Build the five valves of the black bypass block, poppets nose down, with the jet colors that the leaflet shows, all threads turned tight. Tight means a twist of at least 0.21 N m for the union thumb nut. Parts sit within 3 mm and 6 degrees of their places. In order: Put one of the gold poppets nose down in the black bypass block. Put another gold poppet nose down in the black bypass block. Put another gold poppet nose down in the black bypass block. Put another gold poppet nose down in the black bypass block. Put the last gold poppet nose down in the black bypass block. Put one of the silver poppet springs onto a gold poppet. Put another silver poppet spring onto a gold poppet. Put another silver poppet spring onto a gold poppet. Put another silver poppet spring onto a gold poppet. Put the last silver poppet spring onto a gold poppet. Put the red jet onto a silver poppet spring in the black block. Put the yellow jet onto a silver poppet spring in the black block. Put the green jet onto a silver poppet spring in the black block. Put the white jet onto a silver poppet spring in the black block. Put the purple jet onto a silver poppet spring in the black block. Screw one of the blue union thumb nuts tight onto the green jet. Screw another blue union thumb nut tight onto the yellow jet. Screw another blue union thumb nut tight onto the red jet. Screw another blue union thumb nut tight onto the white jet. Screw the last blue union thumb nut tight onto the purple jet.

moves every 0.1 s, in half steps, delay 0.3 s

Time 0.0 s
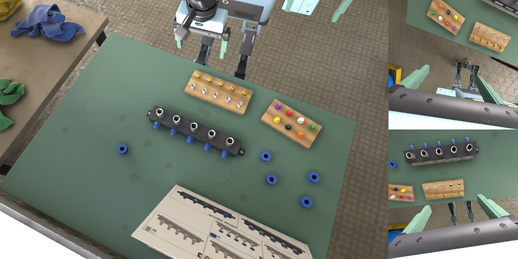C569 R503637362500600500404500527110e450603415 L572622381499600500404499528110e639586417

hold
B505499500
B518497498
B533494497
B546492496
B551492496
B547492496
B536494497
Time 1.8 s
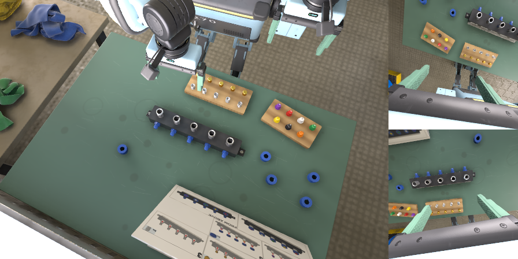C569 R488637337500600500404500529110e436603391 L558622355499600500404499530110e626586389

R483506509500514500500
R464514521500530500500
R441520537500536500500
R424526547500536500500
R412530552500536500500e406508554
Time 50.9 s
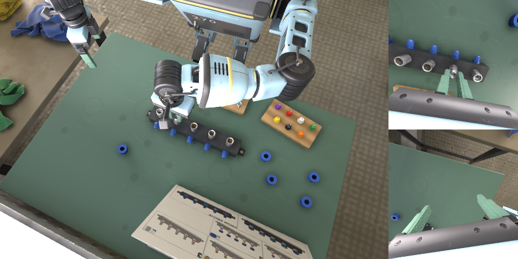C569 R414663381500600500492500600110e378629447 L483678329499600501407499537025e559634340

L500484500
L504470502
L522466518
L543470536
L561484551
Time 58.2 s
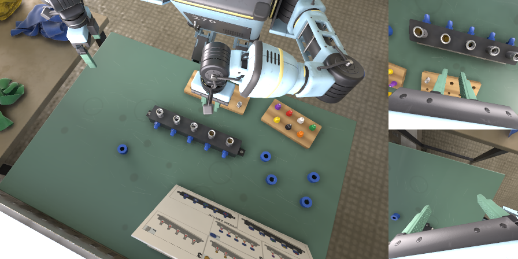C569 R414663381500600500492500600110e378629447 L512673339499600499407499537028e586632338

L531542532
L511534511e512514501
L500520502e502504500
hold
hold
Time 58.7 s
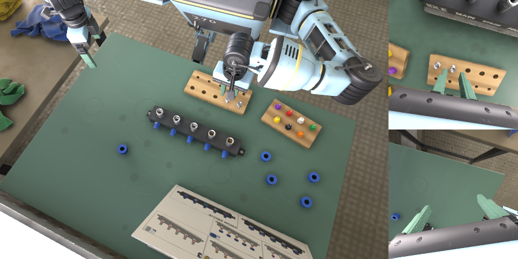C569 R415663381500600500492500600110e378629447 L525682353499600499407499537028e601637339

L500500500
L500504500
L500518500
L502530500
L502530500
L500520500
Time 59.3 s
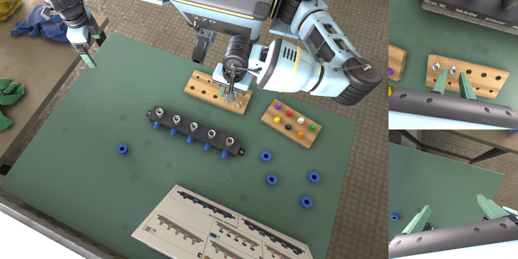C569 R414663381500600500492500600110e378629447 L525685353499600500407499537028e601638339

L498510500
hold
L500500500
L500500500500498500481
hold
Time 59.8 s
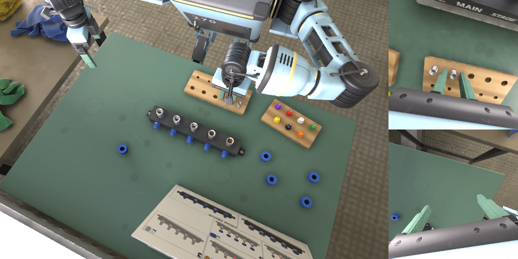C569 R414663381500600500492500600110e378629447 L525690353499600500407499537028e601641339

hold
hold
L500496500
L500480500500500500495
L500462496
L492448477
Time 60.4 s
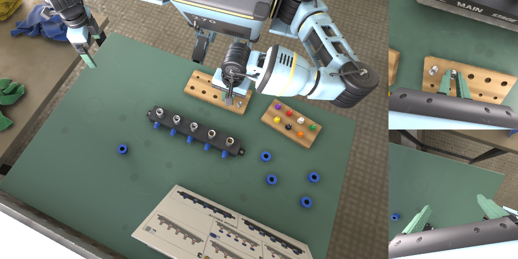C569 R414663381500600500492500600110e378629447 L525690353499600500407499536014e601641339

L482438451
L470442428e474470498
L465450413e466472497
L462460405
L461470401
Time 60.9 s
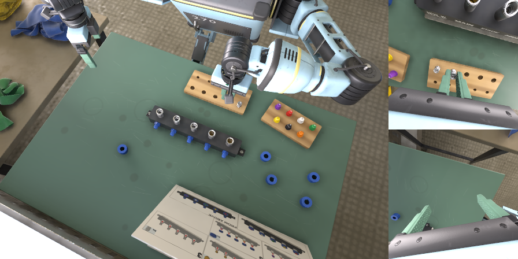C569 R414663381500600500492500600110e378629447 L524679347499600500407499536014e599637339

L464488411500502500500
L469502422
L482518453498500500500
L493528483
L500522498
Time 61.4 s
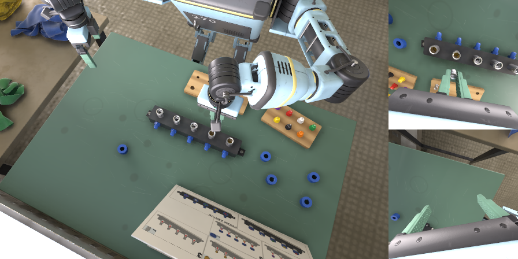C569 R414663381500600500492500600110e378629447 L514670323499600501407499537014e587632338

hold
hold
hold
L498502500
L496506500
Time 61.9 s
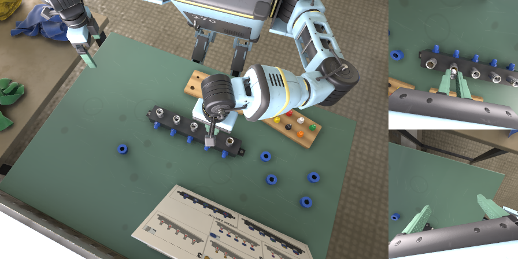C569 R414663381500600500492500600110e378629447 L512674317499600500407499537014e585635337

L498508500
L500510500
L500512500
L500512500
Le502496500
hold
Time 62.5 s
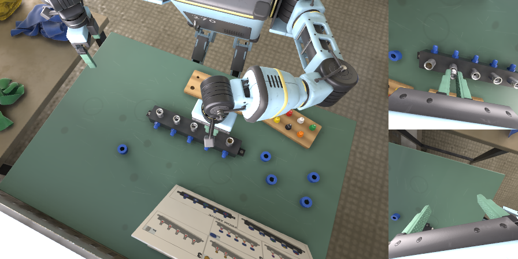C569 R414663381500600500492500600110e378629447 L511676317499600500407499537014e584636337

hold
hold
L500506500
L500512500500500500514
hold
hold
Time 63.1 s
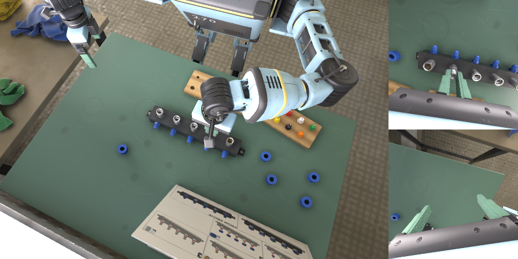C569 R414663381500600500492500600110e378629447 L511677317499600500407499537014e585636337

hold
L500498500
L500486500
L502472506
L520466528
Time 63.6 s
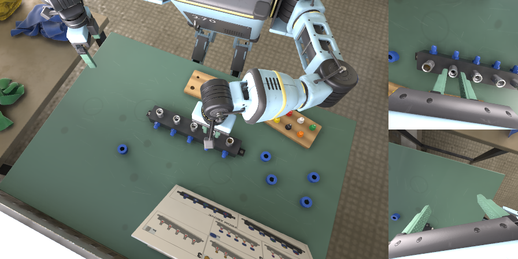C569 R414663381500600500492500600110e378629447 L511678317499600500407499537028e585636337

L543472553
L560486571e565494511
L565504581e573500514
L567516585e576502518
L565522583e568510518
